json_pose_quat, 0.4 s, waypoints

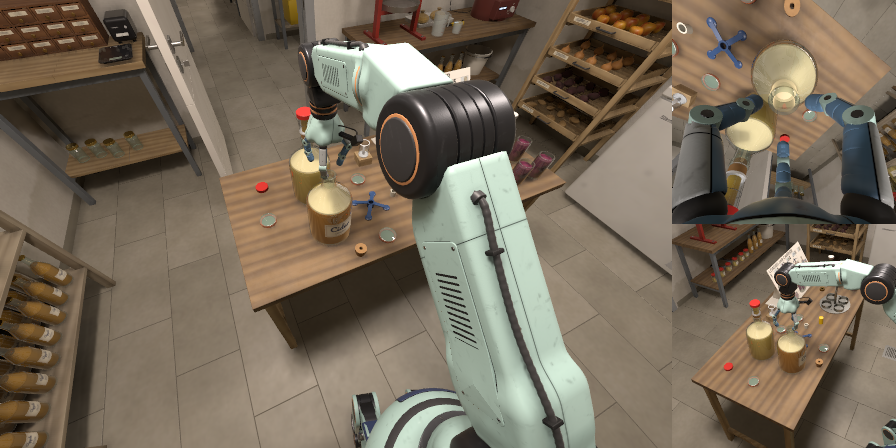R 590 195 297, 0 -1 -100, -34 94 -1, 68, tips 0 -35 146, 31 18 146, -49 27 148. Base. Camera 46 206 773, 59 -4 -81, -6 -100 0
{"arm": {"position": [0.590, 0.195, 0.297], "rotation": [0.001, 0.173, -0.985, 0.007], "gripper": 0.068, "thumb": [0.000, -0.035, 0.146], "index": [0.031, 0.018, 0.146], "middle": [-0.049, 0.027, 0.148]}, "base": [0.000, 0.000, 0.000]}

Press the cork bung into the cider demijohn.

{"arm": {"position": [0.591, 0.197, 0.299], "rotation": [0.000, 0.173, -0.985, 0.002], "gripper": 0.053, "thumb": [0.000, -0.029, 0.146], "index": [0.025, 0.015, 0.146], "middle": [-0.030, 0.017, 0.147]}}
